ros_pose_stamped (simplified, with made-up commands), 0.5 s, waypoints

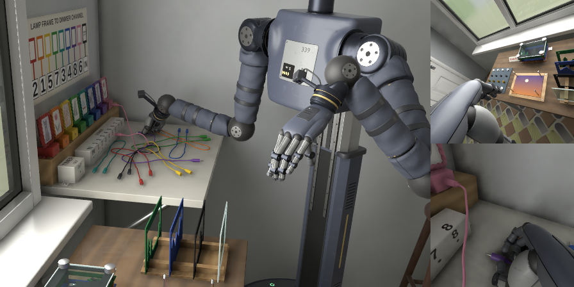R 221 -706 2, 38 -32 -86, -64 -77 0, 7, tips 17 31 106, 18 63 108, 6 43 74, -10 41 66, -21 39 60. L 423 291 260, 0 0 -100, -100 0 0, 96, tips 15 12 123, 21 -106 124, 4 -106 125, -13 -107 122, -28 -104 102. Base. Camera 1150 934 646, -59 -74 -34, -79 61 5
right_pose: {position: {x: 0.2207, y: -0.7058, z: 0.0024}, orientation: {x: 0.907, y: -0.330, z: 0.244, w: 0.089}}
right_gripper: {position: 0.0070}
right_thumb: {thumb_x: 0.0175, thumb_y: 0.0310, thumb_z: 0.1062}
right_index: {index_x: 0.0180, index_y: 0.0631, index_z: 0.1080}
right_middle: {middle_x: 0.0058, middle_y: 0.0430, middle_z: 0.0740}
right_ring: {ring_x: -0.0104, ring_y: 0.0406, ring_z: 0.0663}
right_little: {little_x: -0.0211, little_y: 0.0392, little_z: 0.0596}
left_pose: {position: {x: 0.4231, y: 0.2911, z: 0.2604}, orientation: {x: 0.707, y: -0.707, z: 0.000, w: 0.000}}
left_gripper: {position: 0.0960}
left_thumb: {thumb_x: 0.0151, thumb_y: 0.0120, thumb_z: 0.1231}
left_index: {index_x: 0.0211, index_y: -0.1057, index_z: 0.1242}
left_middle: {middle_x: 0.0040, middle_y: -0.1062, middle_z: 0.1253}
left_ring: {ring_x: -0.0125, ring_y: -0.1069, ring_z: 0.1215}
left_little: {little_x: -0.0281, little_y: -0.1044, little_z: 0.1022}
base: {forward: 0.0000, left: 0.0000, turn_left: 0.000}

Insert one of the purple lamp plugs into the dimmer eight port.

right_pose: {position: {x: 0.2217, y: -0.7070, z: -0.0055}, orientation: {x: 0.907, y: -0.330, z: 0.245, w: 0.090}}
right_thumb: {thumb_x: 0.0176, thumb_y: 0.0310, thumb_z: 0.1062}
right_index: {index_x: 0.0180, index_y: 0.0627, index_z: 0.1079}
right_middle: {middle_x: 0.0057, middle_y: 0.0431, middle_z: 0.0743}
right_ring: {ring_x: -0.0104, ring_y: 0.0406, ring_z: 0.0665}
right_little: {little_x: -0.0213, little_y: 0.0392, little_z: 0.0588}
left_pose: {position: {x: 0.4228, y: 0.2915, z: 0.2603}, orientation: {x: 0.707, y: -0.707, z: 0.000, w: 0.000}}
base: {forward: -0.0001, left: 0.0000, turn_left: 0.000}
